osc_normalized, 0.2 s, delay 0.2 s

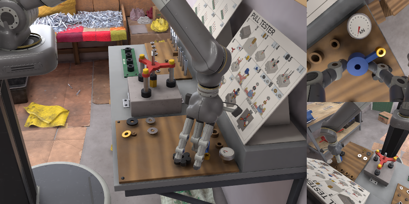R 570 -396 48, -2 -2 -100, -71 -71 3, 41, tips 0 -34 176, 30 110 168, 0 30 178, -30 110 169. Camera 220 -1124 716, 22 81 -55, 97 -26 0

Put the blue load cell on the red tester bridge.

[-0.042, 0.236, 0.157, 0.000, 0.000, 0.000, 0.66, 0.000, 0.000, 0.000, 0.000, -0.030, 0.011, 0.000, 0.000, 0.000, 0.000, -0.029, 0.013]
